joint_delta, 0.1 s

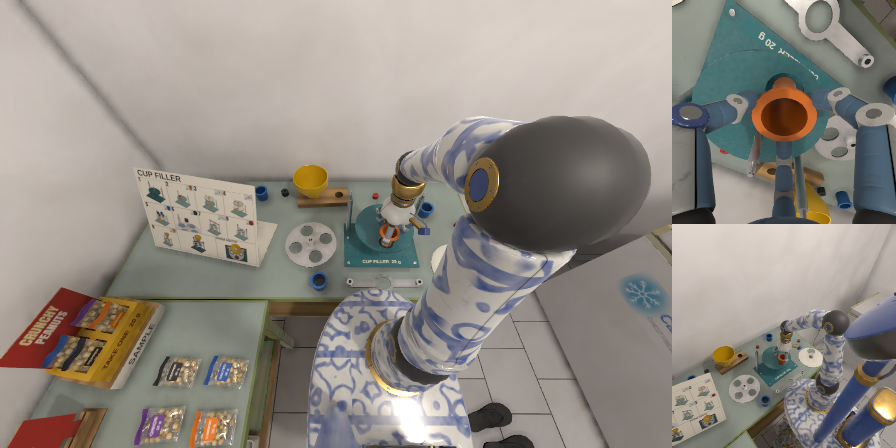R joints -3 6 -5 130 1 44 -98, 383 -11 178, 0 0 -100, -9 100 0, 56, tips 0 -36 146, 31 18 146, -31 18 146. Torso joints 588. Base. Camera 12 152 756, 57 0 -82, 1 -100 0

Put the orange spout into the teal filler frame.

R502530502517504452496485t500510497i486493496m513492496 B500500500
